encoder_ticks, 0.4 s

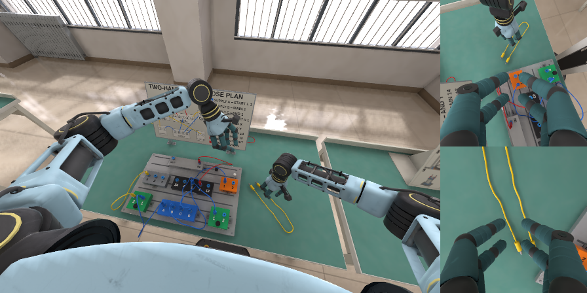R joints 54 40 -91 91 64 -73 -60, 402 -180 79, -11 -5 -99, -44 90 0, 22, tips 19 -19 131, 19 19 131, -19 19 131, -19 -19 131. L joints 68 37 -69 97 96 -80 39, 454 40 327, -15 -46 -87, -95 30 0, 13, tips 18 15 131, 19 -15 131, -19 -15 131, -19 15 131. Torso joints 887. Base. Camera 127 13 766, 58 11 -81, 18 -98 0
2665,2499,1008,3084,2777,1217,1371,22,19,-19,131,19,19,131,-19,19,131,-19,-19,131,2818,2464,1259,3156,3136,1135,2486,13,18,15,131,19,-15,131,-19,-15,131,-19,15,131,887,0,0,2048

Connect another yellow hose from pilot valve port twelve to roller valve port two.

2676,2310,1002,2827,2775,1307,1091,22,19,-19,131,19,20,131,-19,19,131,-19,-20,131,2748,2505,1310,3169,3198,1293,2530,14,18,15,132,19,-15,131,-19,-15,131,-19,15,131,888,0,0,2048
